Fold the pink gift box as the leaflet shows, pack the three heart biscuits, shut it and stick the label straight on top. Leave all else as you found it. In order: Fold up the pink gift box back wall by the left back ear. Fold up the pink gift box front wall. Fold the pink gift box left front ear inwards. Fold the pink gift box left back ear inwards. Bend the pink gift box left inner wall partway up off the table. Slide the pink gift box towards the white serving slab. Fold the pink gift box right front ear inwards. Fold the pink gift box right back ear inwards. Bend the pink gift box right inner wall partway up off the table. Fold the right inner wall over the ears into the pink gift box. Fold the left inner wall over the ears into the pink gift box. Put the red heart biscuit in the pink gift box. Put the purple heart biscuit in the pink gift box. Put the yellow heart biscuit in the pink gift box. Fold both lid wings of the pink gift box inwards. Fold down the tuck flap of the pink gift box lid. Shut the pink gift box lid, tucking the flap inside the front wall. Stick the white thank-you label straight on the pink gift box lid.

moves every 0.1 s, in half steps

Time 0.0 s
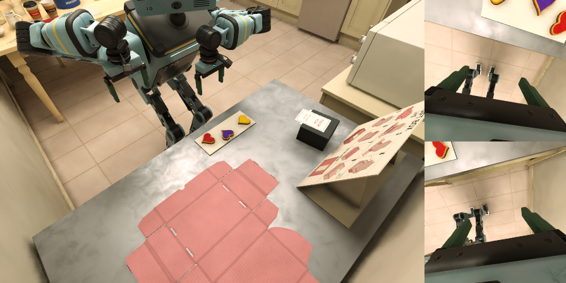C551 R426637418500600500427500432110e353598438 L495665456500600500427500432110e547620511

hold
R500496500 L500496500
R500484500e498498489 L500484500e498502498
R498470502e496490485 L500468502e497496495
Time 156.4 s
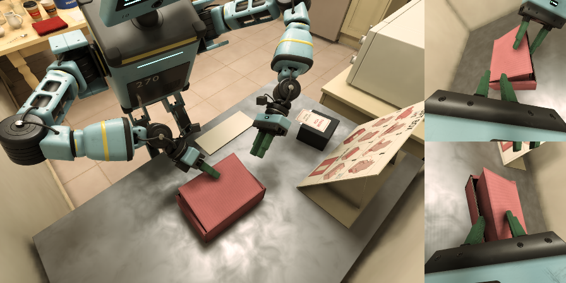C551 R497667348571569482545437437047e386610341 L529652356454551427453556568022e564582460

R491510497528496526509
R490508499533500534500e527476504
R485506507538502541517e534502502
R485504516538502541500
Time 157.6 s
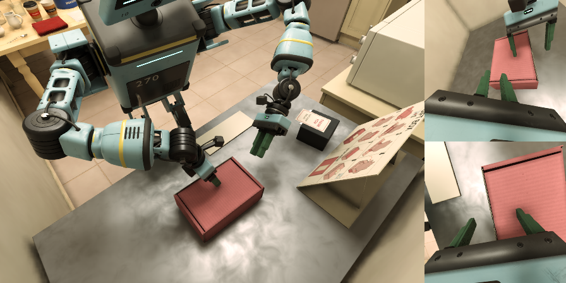C551 R493672352528594520560499420088e402608343 L529652356454551427453556568022e564582460

R500508500 L506502503499500499513
R499482499 L519508524496494493500
R496452499503504503492e493472502 L535516550493488487500
R479422496501516501500e472452501 L552520576488484481500
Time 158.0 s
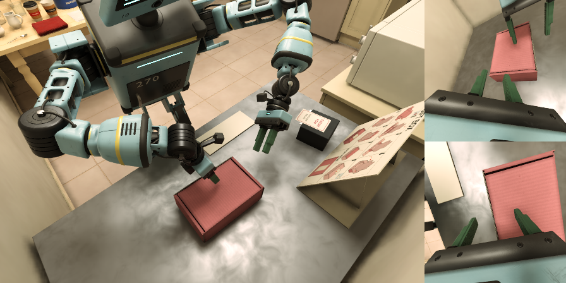C551 R492665352528594520558501419080e401605343 L535654364463551422453562563035e568585468

R455408493500532503492e443440502 L563524593484480476500
R436406486500546503500e424436505 L568526600482478475500
R427412484501552501492 L569528601484478474500
R423414482501556501500e452474507 L568526600484476474500e497598649
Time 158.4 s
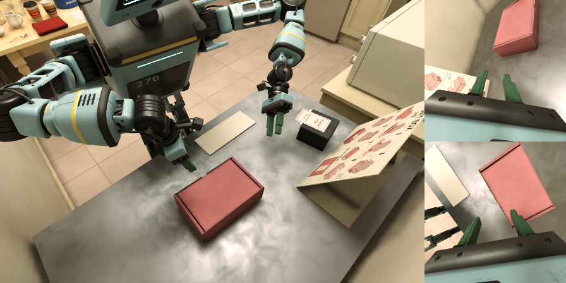C551 R477645350532594511526502404065e386592344 L549660386486545412458578546035e575602499

R423416482503556503492e420452521 L568526600484476476500
R430426486501548501500 L563524590487480479500
R440432490501542501492 L552518579487484482500
R446442487503538503500 L547520572488484483500
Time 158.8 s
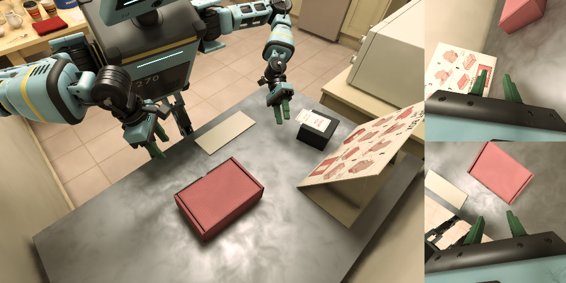C551 R463628347533594501490504401049e370584349 L562665406507536407465588532035e569617525

R447440486501538501492e457494514 L550518569487484482500
R445440489500540503500e462508508 L550516572488484481500e457518569
R445440489500538503492e466508507 L546514571490484482500
R450444489501536501500e475506506 L541514564490486485500e456516552
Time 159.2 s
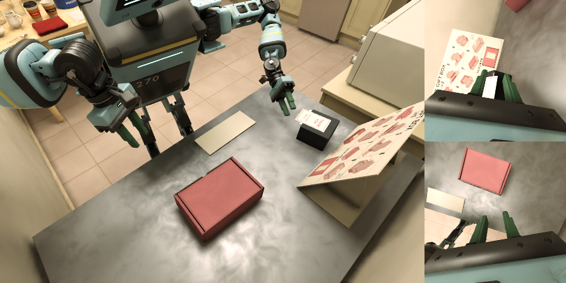C551 R450615345531595493462505408033e361584351 L572668421523526406474595520035e559622541

R462456491501528501492e480500506 L532510547491490486500e468514536
R480478495499514501500e490498505 L516508524
R496494499499504501492
hold
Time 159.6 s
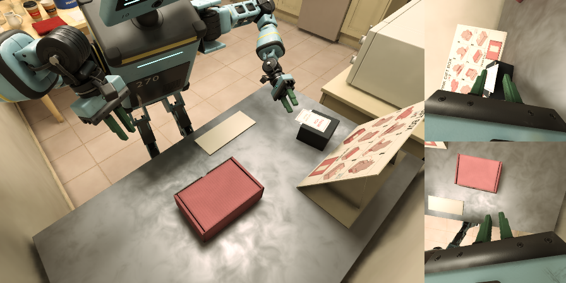C551 R446611344529595490453505412017e358584352 L576670426527522406478596517035e555624546

R501500499500500500493
R500500500
R500500500500500500497
hold
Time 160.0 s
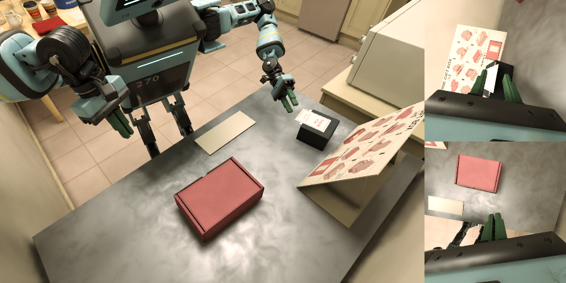C551 R446611344529595490453505412003e358584352 L575669426526522406478596517035e555624546

R500500500500498500497 L506502497
L517508488e518492481
L526512481e529484470
L531510479500502500500e527486468
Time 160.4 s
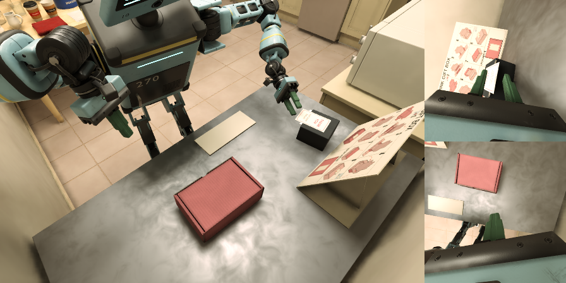C551 R446611344529595490454505412000e358584352 L580671423526523406478596517035e558622542

L526506481e521490475
L522500482e518494475
L518498487e514492483
R500502500 L508500494e505496491
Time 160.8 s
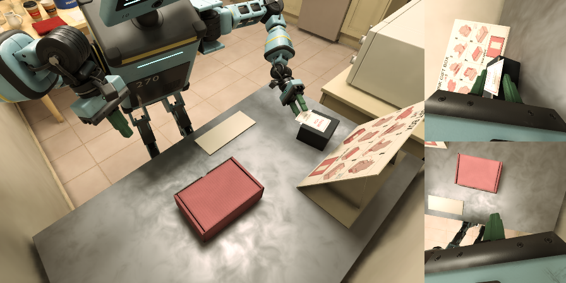C551 R446611344529595490454505412000e358584352 L584672420525523406478596517035e562620537

hold
hold
L500500500500500500492
hold
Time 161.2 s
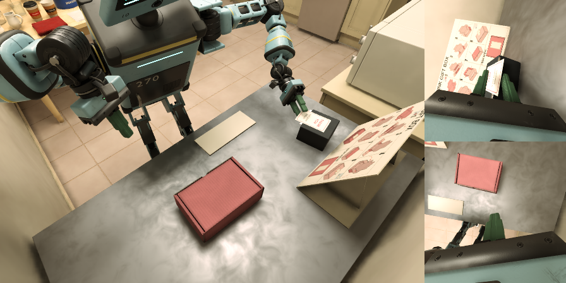C551 R446611344529595490454505412000e358584352 L584671420526523406478596517027e562620537

L500500500500500500492
hold
L500500500500500500492
hold
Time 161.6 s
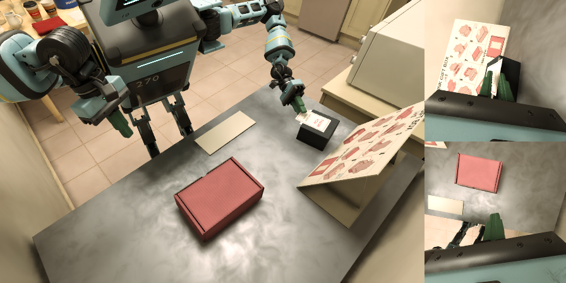C551 R446611344529595490454505412000e358584352 L584671420526523406478596517014e562620537

L500500500500500500494
hold
L500500500500500500497
hold
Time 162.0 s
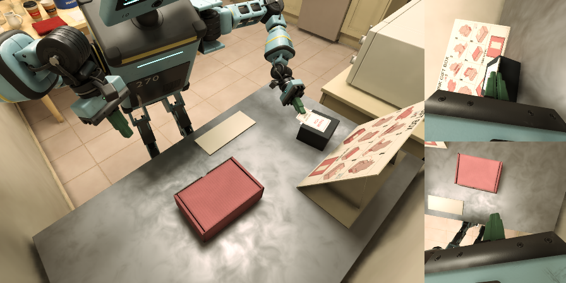C551 R446611344529595490454505412000e358584352 L584671420526522406478596517000e562620537

L497498503
L489490509
L479482516
L476472519e481496526
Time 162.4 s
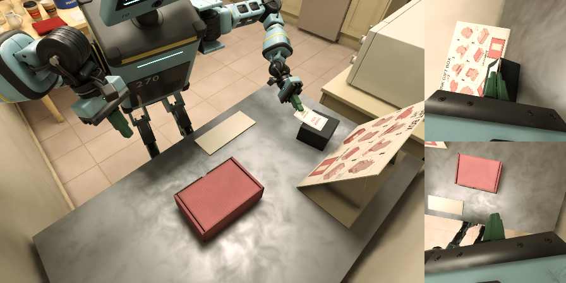C551 R446611344529595490454505412000e358584352 L581668422526522406478596517000e560620540

L476464519
L476452519
L476440516
L476440516499500501500
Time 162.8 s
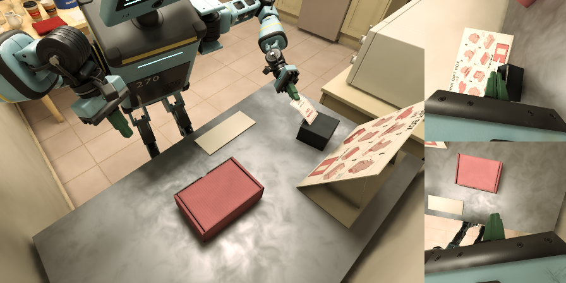C551 R446611344529595490454505412000e358584352 L576657426526523406478596517000e554617547

L481450515
L490474507
hold
hold
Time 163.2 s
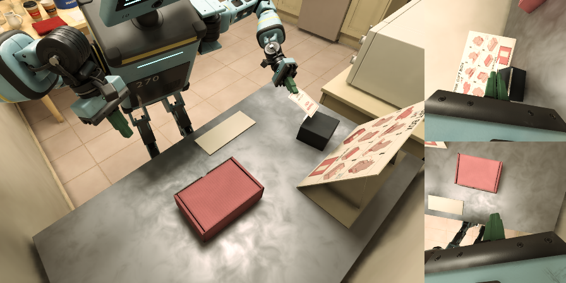C551 R446611344529595490454505412000e358584352 L574652427526522406478596517000e551613550

hold
L481498479500502500500
L461498457501504501500
L447500439501504501500
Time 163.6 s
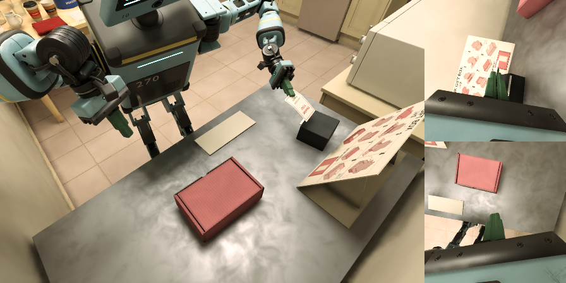C551 R446611344529595490454505412000e358584352 L569652421524523406478596518000e555612546

L440502432501504501500
L434500427501506501500
L430500423503508503500
L429500421503508503500
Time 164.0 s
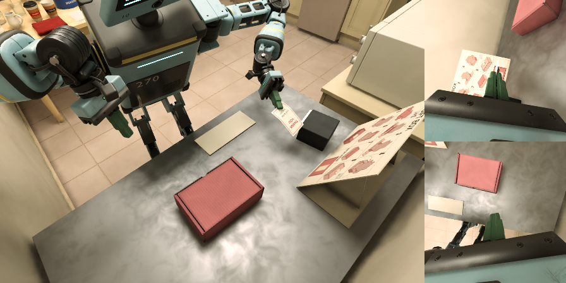C551 R446611344529595490454505412000e358584352 L554652404519525405477595520000e567617529

R504502498500502500500 L426498421501506501500
R524512492501506501500 L426498421501506501500e535536384
R546526486502510504500 L429498421501508501500e525528380
R570540478503516506500 L430498420501508501500e515524377
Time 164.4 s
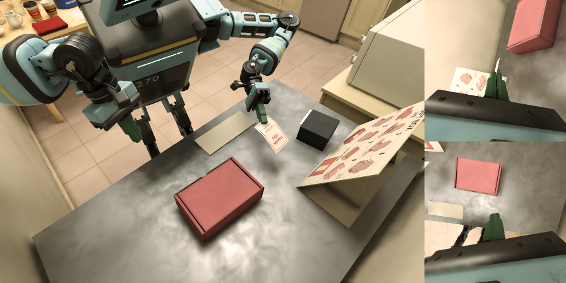C551 R453615342527596489448505415000e363583351 L538652387513526404478595523000e575626504

R588548474504520507500 L430500420503506503500
R595552472503522508500 L429500421503506503500
R595554472503522508500 L427498423501508501500
R598554472502522507500e610506500 L429498424501508501500e479510389
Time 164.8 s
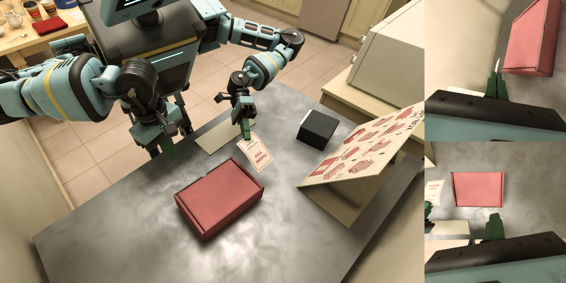C551 R474626335518598489435504424000e386583347 L522652369508528404477594525000e574631477

R598552472502522507500e615508507 L430498423501506501500e472504390
R595550472502522507500e616518514 L429498421503506503500e463506396
R591550474502522507500 L429500424503508503500e458506405
R576542478502518504500 L433500428501508501500e458502416
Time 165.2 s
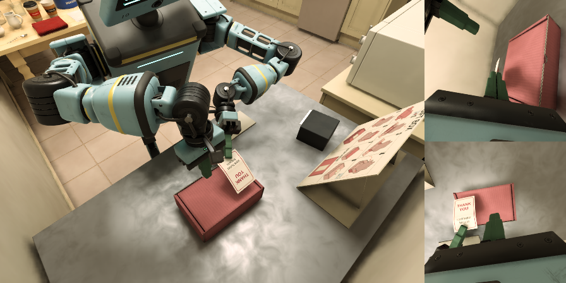C551 R495638329510599489423501436000e412587350 L507652352502530404477593528000e566632454

R556528484502512504500 L439498434501506501500e457500426
R529512492 L445498442501506501500e459502439
R508504497499502499500 L455498455e466500451
L477500475e481498474
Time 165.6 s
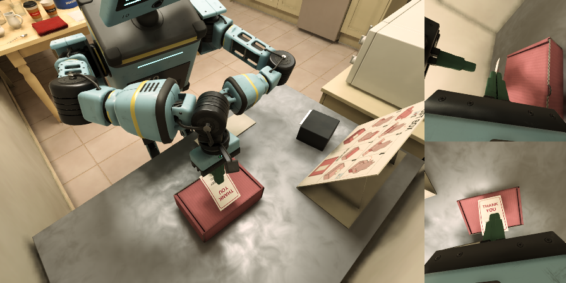C551 R500641328509599489420500439000e422591353 L496651340499530405478593530000e557632440

L493500493
R501498501
hold
R500504500 L500504500
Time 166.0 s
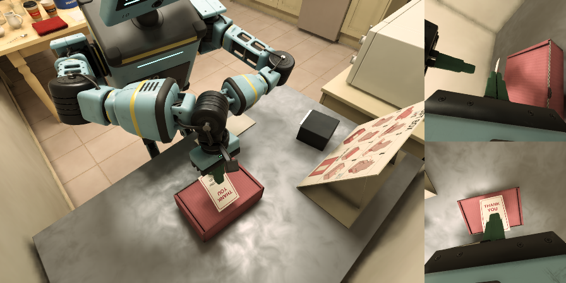C551 R500640328509599489420500439000e422590353 L496651340499530405478593530000e556632439

R501522499 L494518503500502500500
R503542500 L489534506
R506556500 L490546507500502500500
R506558500 L492550509
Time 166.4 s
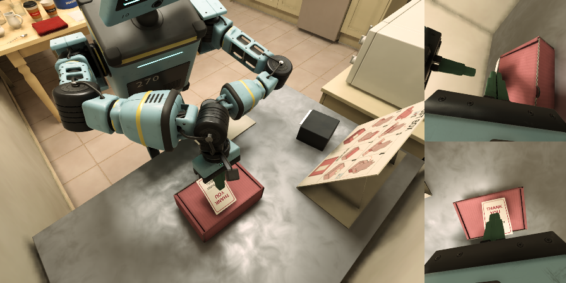C551 R501650327509599489420500440000e422595352 L494659341498530405478593530000e555637440

R506560500 L492548512
R504560501e507528496 L490546513
R503562500e506524497 L489540514e494524506
R500560500 L489530512e496516504
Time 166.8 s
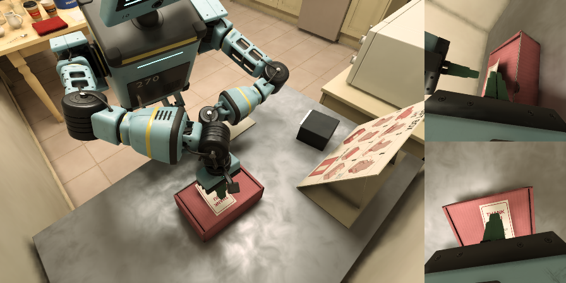C551 R502664327508599489420500440000e423601351 L492669344498530405478593530000e554644441

R500550500 L494514506
R499544501
R500534500
R500526500
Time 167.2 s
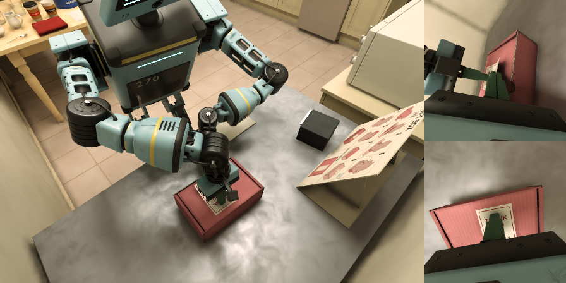C551 R502672327509599489420500440000e423606351 L491670344498530405478593530000e554645442

R500514500
R500514500
hold
L499500501
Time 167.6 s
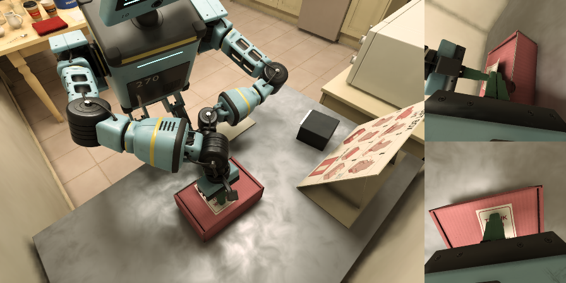C551 R502672327509599489420500440000e423606351 L491670344498530405478593530000e554645442

hold
R500512500 L499498501501500501513
R500510500 L499494501
R500508500 L495492509
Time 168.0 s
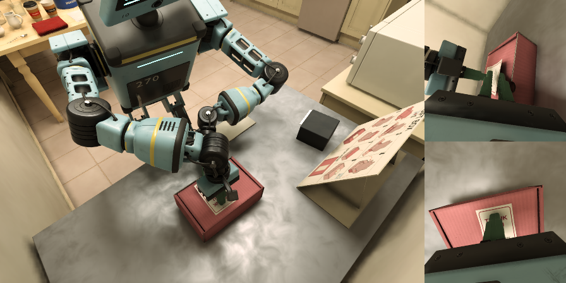C551 R502672327509599489420500440000e424606351 L491669345497531405478593530013e554645442

L485494522
L474498536
L469506548
L473520543500500500495e493522507
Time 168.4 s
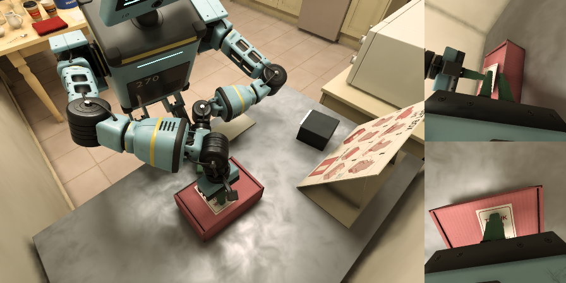C551 R502672327509599489420500440000e423606351 L485670354497531405478593530013e553647443

L485542524e492526509
R496508507 L499550504500500500497e492526509
R484510520 L508542491e495518509
R474510533 L510524487e499508504
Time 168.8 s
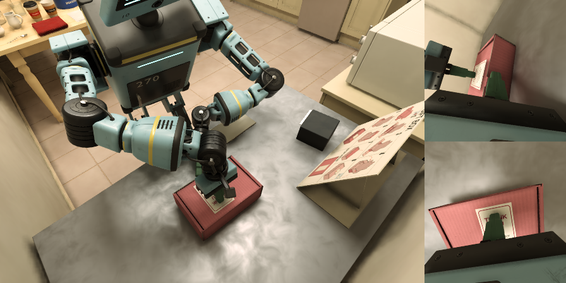C551 R500672330509599488420500440000e422605350 L484678355497530405478593530000e552652444

R469510539 L508514491e499504501
R467512540 L507510493500498500500e499502499
R467512540
R466510542e474488492
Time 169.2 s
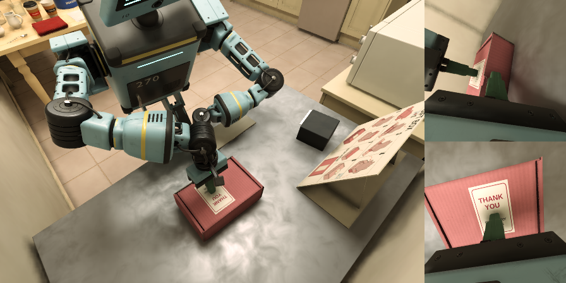C551 R494672338510599488420500440000e415603347 L485679354498530405478593530000e552653445

R467510540e476488494
R478502529503500503540
R496482504503500503540
R521470475501500501540 L501500496
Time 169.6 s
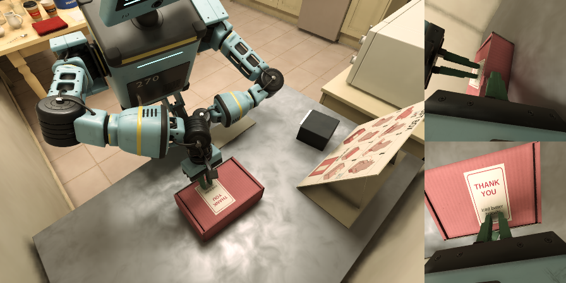C551 R492670341509599489420500440022e411600347 L485679354498530405478593530000e552653445

R540478449501500501529
R549494436
R552502434e559522522
R543512449e550520523
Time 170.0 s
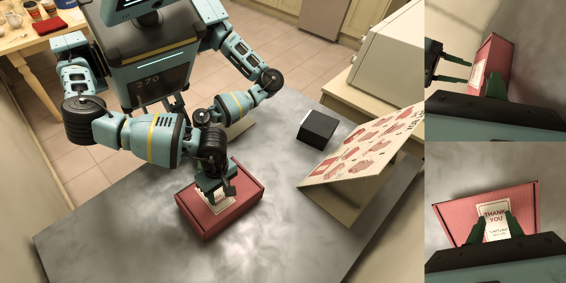C551 R502669328508599490420500440044e422604350 L485680354498530405478593530000e552653444

R523524472
R501526499
R482516519
R470510535
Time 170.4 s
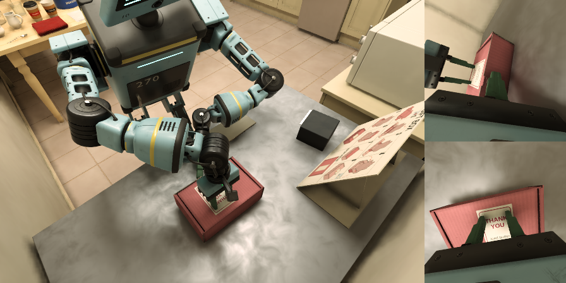C551 R501672328509599489420501440044e424606351 L485679354498530405478593530000e552653445

R464510543
R463510548
R462512549e464484488
R463512548e471480492
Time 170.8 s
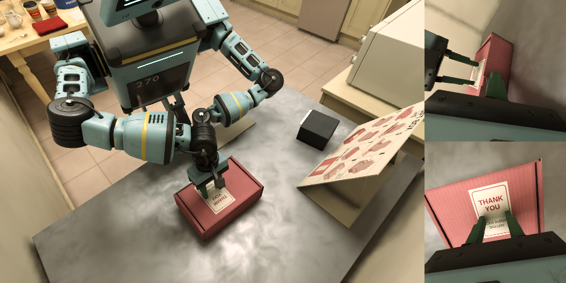C551 R494672338509599489420501440044e415603348 L485680354498530405478593530000e552653445

R464510543e471488492
R471510536
R484510520
hold
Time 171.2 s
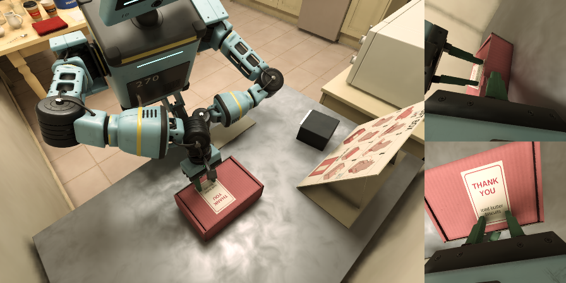C551 R490672343509599489420501440044e411601346 L485680354498530405478593530000e552653445

hold
hold
R496486502 L488492519
R494460500499498501540 L477482539503500503500
R493438490499500499540 L484462549513500510500
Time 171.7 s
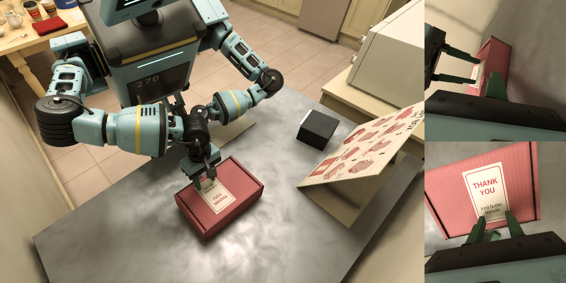C551 R490668343509599489420500440049e410599346 L483678358497531405477592531000e552653445

R485434478500500500540 L501444548523500516500
R479434464501500501540e476466502 L511434546529500522500e537438505
R476440458501500501532 L515434545530500523540
R476448461 L517440541529500519540
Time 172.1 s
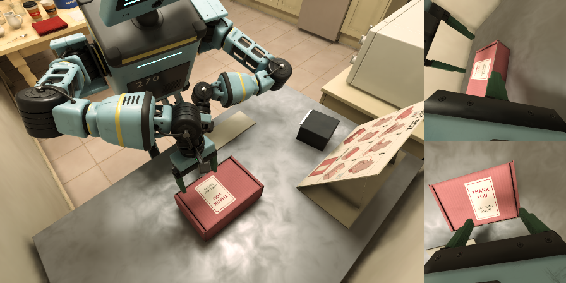C551 R486654336509599490420501440107e405592347 L484664368492548413464580548001e559642447

R481460468 L514448535525500518540
R490478482 L508470521514500511540
R497492494 L503490506506500503540
R500500500499500501500 L501500499500498500540
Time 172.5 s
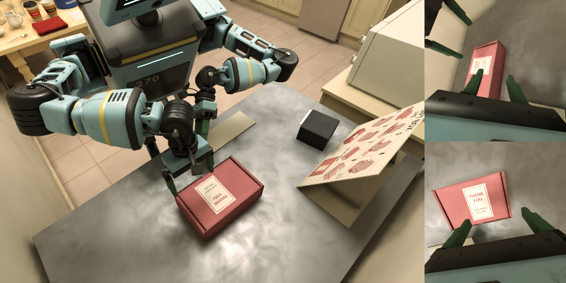C551 R483648332509599490420501440110e402591346 L486657373488557419458571557058e562635449

L501500499500500500540
L500500500500500500537
hold
hold
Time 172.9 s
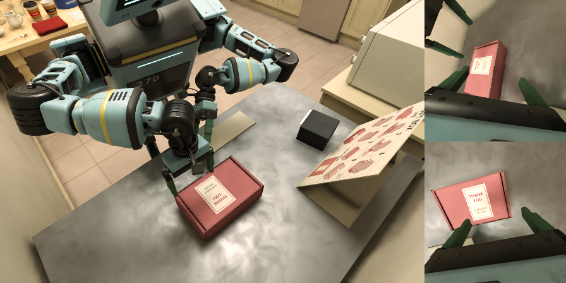C551 R483648332508599489420500440110e402591346 L486657373488557419457571556110e562635448

hold
hold
hold
hold
